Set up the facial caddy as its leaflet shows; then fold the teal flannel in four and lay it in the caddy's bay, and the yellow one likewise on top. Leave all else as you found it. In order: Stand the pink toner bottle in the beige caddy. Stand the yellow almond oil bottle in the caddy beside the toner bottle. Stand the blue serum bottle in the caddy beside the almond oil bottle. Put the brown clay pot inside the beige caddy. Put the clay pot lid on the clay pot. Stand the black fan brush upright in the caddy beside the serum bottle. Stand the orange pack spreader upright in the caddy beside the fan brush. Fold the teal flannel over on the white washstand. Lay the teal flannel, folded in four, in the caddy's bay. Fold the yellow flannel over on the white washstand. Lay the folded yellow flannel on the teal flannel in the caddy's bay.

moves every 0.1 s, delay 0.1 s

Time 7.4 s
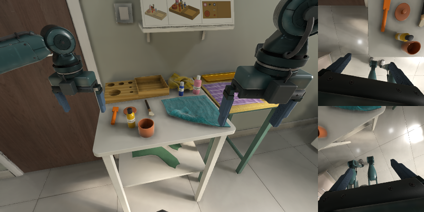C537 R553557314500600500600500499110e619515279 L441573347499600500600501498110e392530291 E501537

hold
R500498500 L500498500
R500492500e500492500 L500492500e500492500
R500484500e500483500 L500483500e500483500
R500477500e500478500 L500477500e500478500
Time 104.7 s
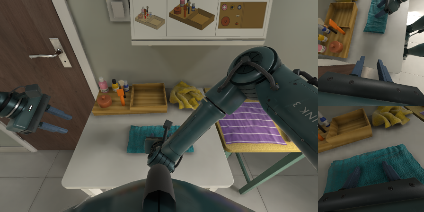C546 R505630337501564577600500498064e551540315 L427595325547585523501526403036e369539245 E500546

R500500500500500500490
R500501500500500500490
R500501500500500500490
R500500500500500500490
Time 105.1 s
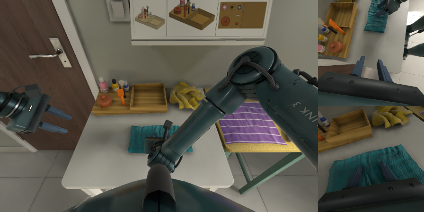C546 R505630337501564577600500498048e551540315 L427595325547585523501526403036e369539245 E500546

R500500500499500500490
R500500500499500500490
R500500500500500500490
R500501500500500500490
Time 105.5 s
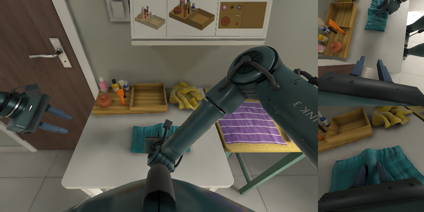C546 R505630337501564576600500498028e552540315 L427595325547585523501526403036e369539245 E500546

R500501500500500500490
R500500500500500500490
R500500500500500500492
R500501500500500500493
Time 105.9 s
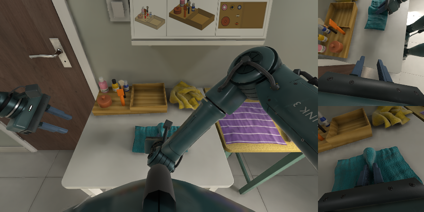C546 R505630337501564577600500498011e552540315 L427595325547585523501526403036e369539245 E500546

R500501500500500500495
R500500500500500500495
R500496500500500500495
R500492500
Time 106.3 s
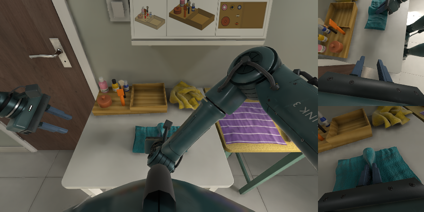C546 R505630336501564577600500498009e551540315 L427595325547585523501526403036e369539245 E500546

R500493500
hold
hold
hold
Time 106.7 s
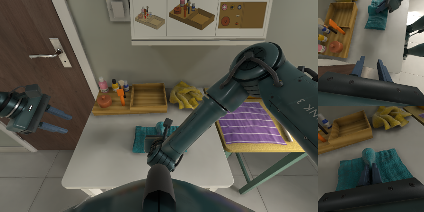C546 R505628336501564577600500498009e552538315 L427595325547585523501525403036e369539245 E500546

R500494501
R500487501
R500475501
R501465503
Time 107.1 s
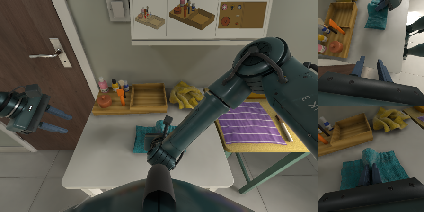C546 R505624337501564577600500498009e553536315 L427595325547585523501525403036e369539245 E500546

R502456507
R503451512e515457493
R507452519e521459491
R511457526500499500500
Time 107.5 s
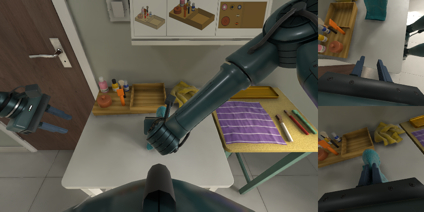C546 R506604341501564577600500499009e558520314 L427595325547585523501525403036e369539245 E500546

R518468534
R524479539500498500500
R529490541
R531496542500498500500e538508494
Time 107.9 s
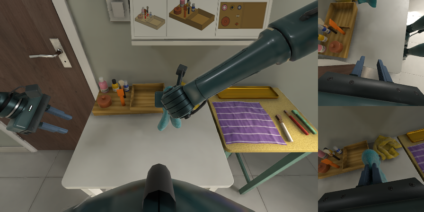C546 R515591356500565576600500501009e572509309 L427595325547585523501526403036e369539245 E500546

R532500542501497500500e540521496
R531503541e534522496
R526503541500498500500e524520497
R520502541500498500500e515519499
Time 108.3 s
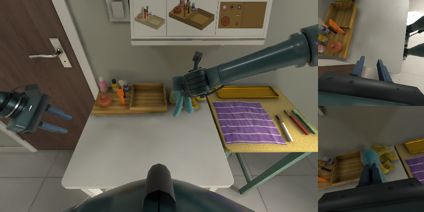C546 R528591375497564577600500504009e587515307 L427595325547585523501526403036e368539245 E500546

R513502540500498500500
R504503537
R492505532
R482509525
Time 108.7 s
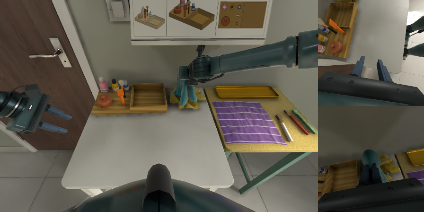C546 R532592392495565576600500506009e588522309 L427595325547585523501526403036e368539245 E500546

R475516513
R471521502
R470523498
R470523498
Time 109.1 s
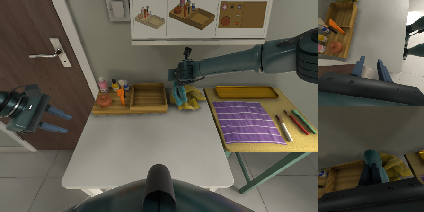C546 R521600397496564576600500506009e577528313 L427595325547585523501526403036e369539245 E500546

R468519499
R466514499500499502500
R464511498500499504500
R464510498500500505500
